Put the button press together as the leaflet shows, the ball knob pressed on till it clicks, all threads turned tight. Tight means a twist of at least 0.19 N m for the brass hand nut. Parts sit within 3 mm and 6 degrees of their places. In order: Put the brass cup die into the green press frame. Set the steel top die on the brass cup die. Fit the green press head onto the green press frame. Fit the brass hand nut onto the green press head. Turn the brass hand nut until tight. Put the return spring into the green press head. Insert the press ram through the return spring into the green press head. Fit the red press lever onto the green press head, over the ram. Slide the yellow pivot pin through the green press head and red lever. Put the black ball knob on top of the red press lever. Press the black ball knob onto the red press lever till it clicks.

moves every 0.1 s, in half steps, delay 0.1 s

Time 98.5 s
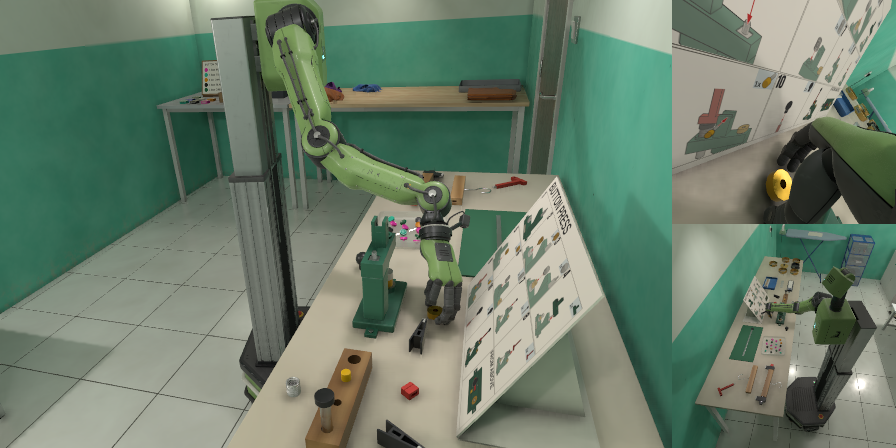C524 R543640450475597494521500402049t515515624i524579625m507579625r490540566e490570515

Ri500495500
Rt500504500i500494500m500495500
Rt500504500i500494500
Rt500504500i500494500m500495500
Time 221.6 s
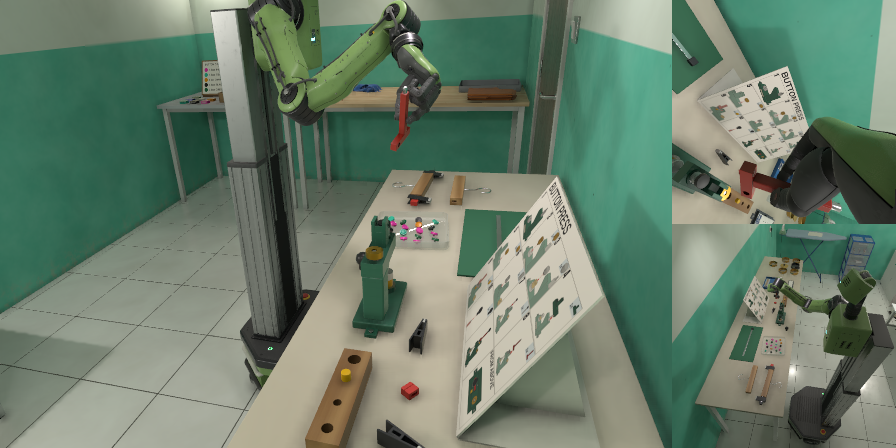C524 R525549481447569451580521443003t515533625i516557625m507545565r490542558e473548535

B502500441
R500496504 B502500446
B502500451
B502500456
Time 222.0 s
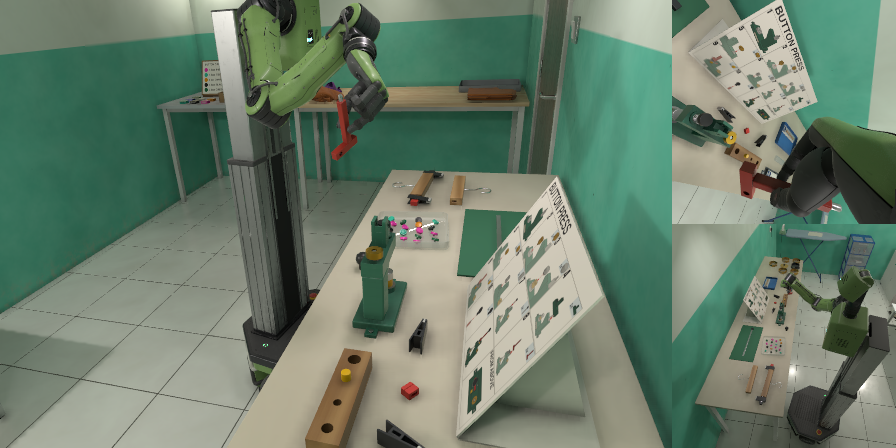C524 R498549471440569460570520431003t515533625i516557625m507545565r490542558e455548533

B502500461
B501500468
B501500474
R502498502 B501500480
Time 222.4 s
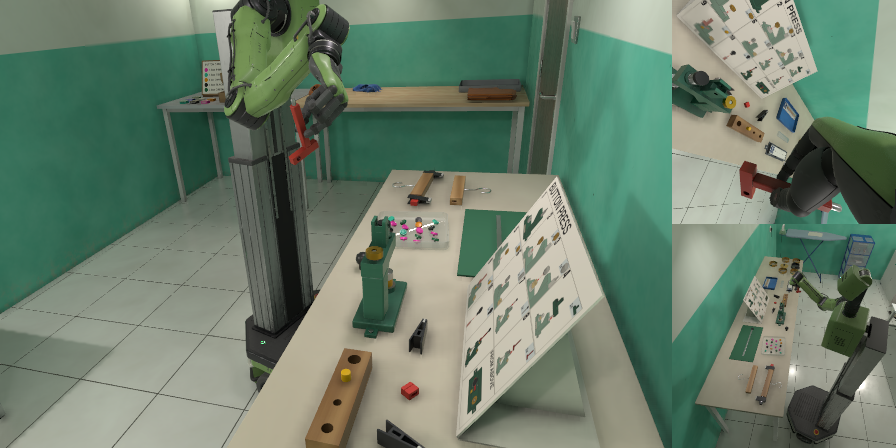C524 R481549467437569466563521425003t515533625i516557625m507545565r490542558e444548533

B501500485
B500500492
hold
hold
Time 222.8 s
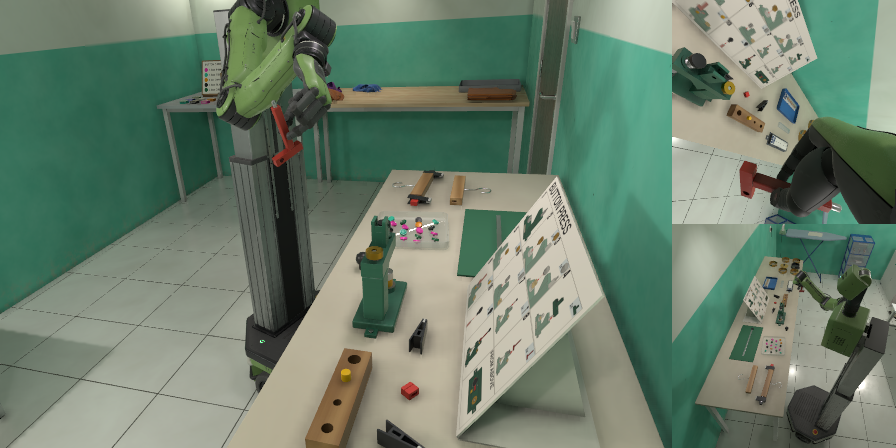C524 R476549467436570468561520423003t515533625i516557625m507545565r490542558e441548533

hold
R500500502 B500500500
R500506502e500508500
R500516500t501508497e502518500
R500528500e502530500
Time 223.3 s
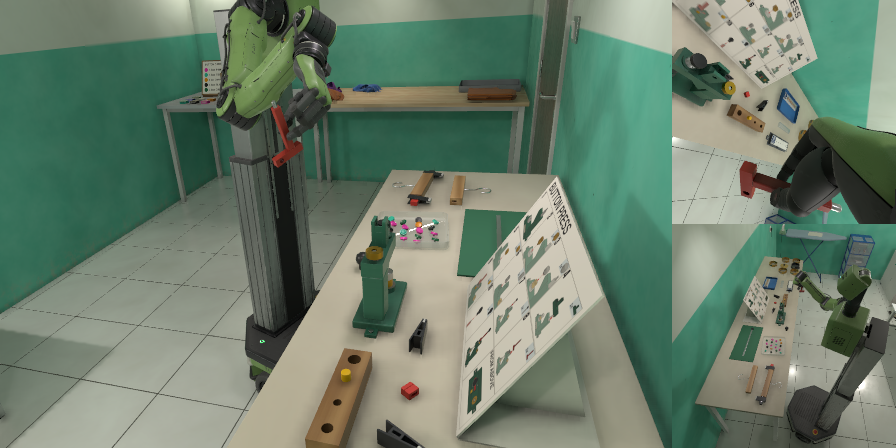C524 R476550467436570468561520423003t515533625i516557625m507545565r490542558e441549533

R502536500e502538500
R502546502e500544502
R500554502e496548504
R500550502e496546502
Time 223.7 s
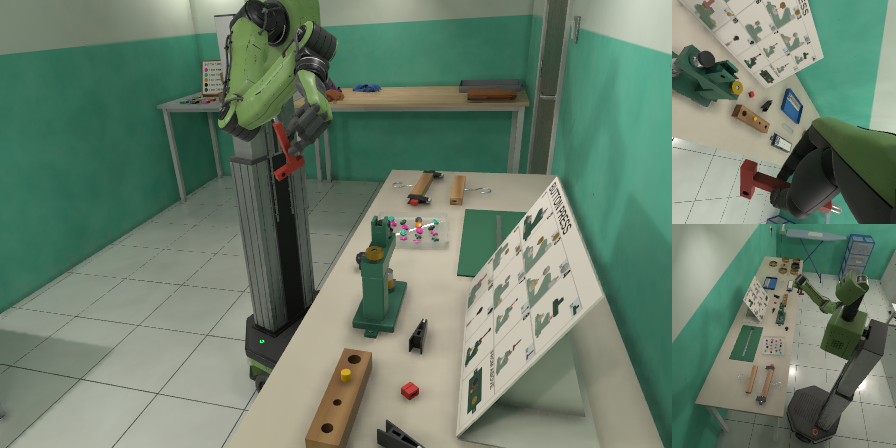C524 R476559467436570468561521423002t515533624i516557626m507545565r490542558e441559534

R500542502e500542500
R500538502e502542500
R500542502e500544500
R500542500e500544500
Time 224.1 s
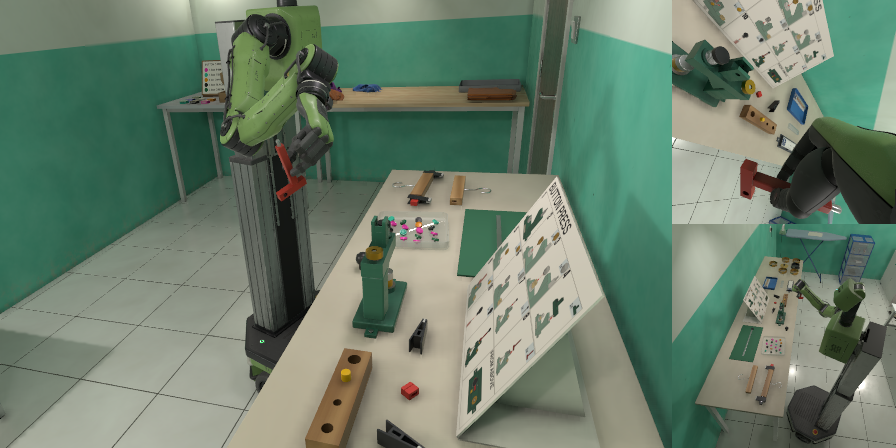C524 R476569467436570468561520423002t515533624i516557626m507545565r490542558e441568534

R500542500e500544500
R500542502e500544500
R500540502e502542500
R502540502e502542500
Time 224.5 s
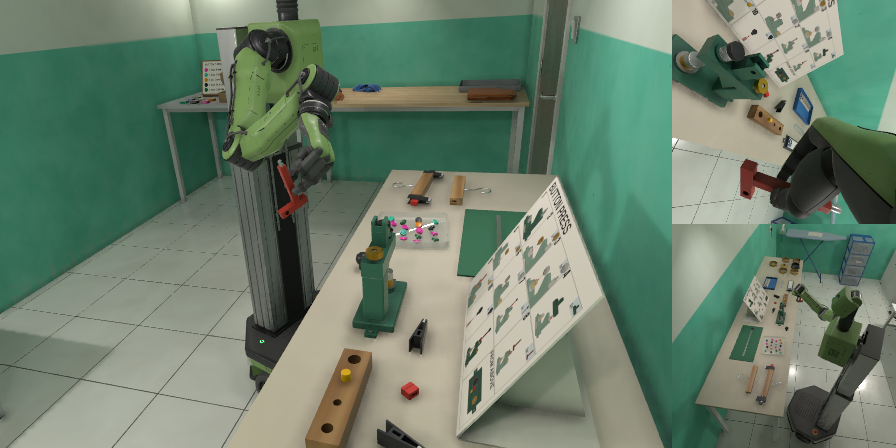C524 R476577467436570468561520423002t515533624i516557626m507545565r490542558e441575534

R502542502e502542500
R500542502e500542500
R500540500e500542500
R500540500e500542500
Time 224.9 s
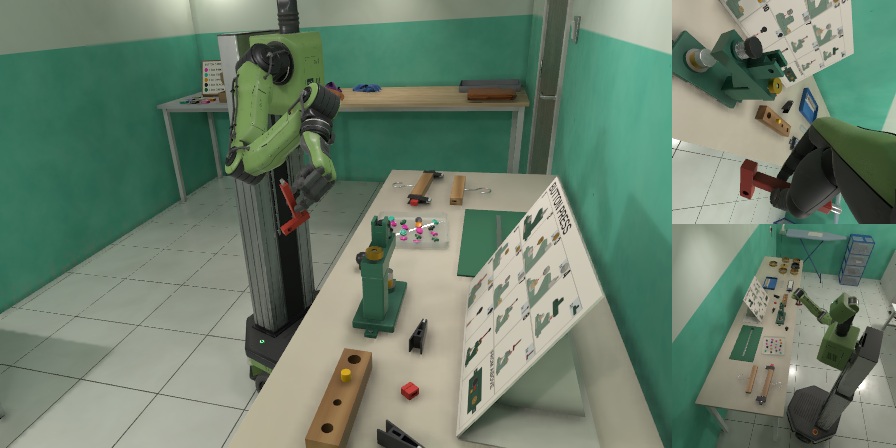C524 R476586467436570468561521423002t515534624i516557626m507545565r490542558e441584534

R500540502e500542500
R500540502e500542500
R500540502e502542500
R500536500e502542498
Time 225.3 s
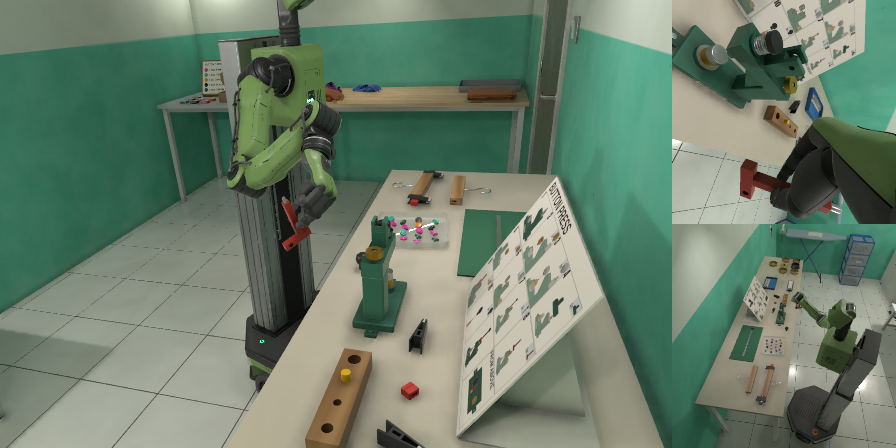C524 R476596467436570468561520423002t515534624i516557626m507545565r490542558e441595534

R500530500e506540495
R502520502e504528498
R502508502e502512500
hold
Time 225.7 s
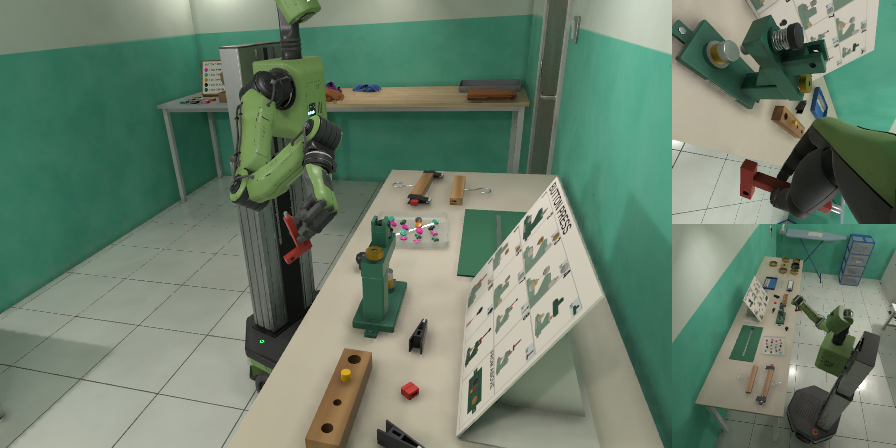C524 R476602467436570468561521423002t515533624i516557626m507545565r490542558e441601533

hold
hold
R512494501502496500500
R526484501502490500500
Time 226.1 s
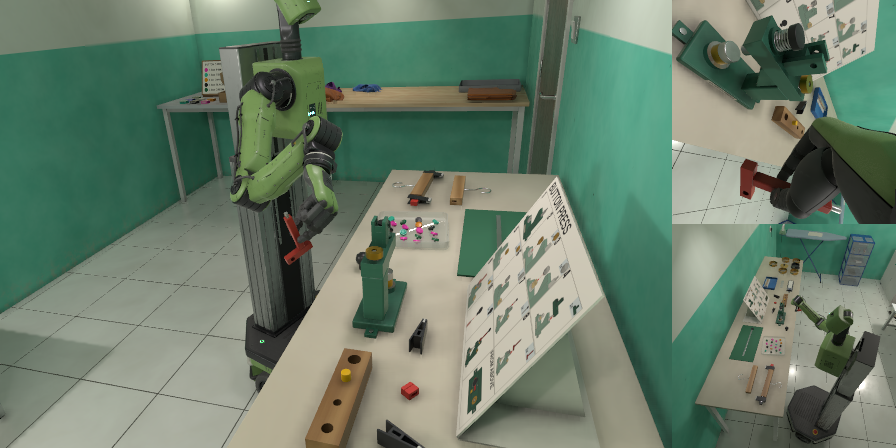C524 R476602467436570468561521423002t515533624i516557626m507545565r490542558e442601533

R544464501502482500500
R558446500500474500500t499507498
R566432497498468502500
R566426495494466503500
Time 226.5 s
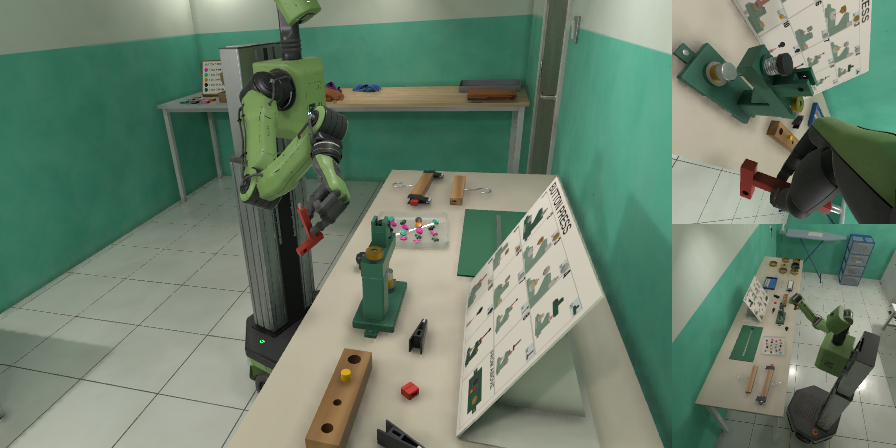C524 R486594466441570459571521433002t515533624i516557626m507545565r490542558e453598532

R566426497494466503500
R568428499492466503500
R573434503492466503500
R577442506492466503500
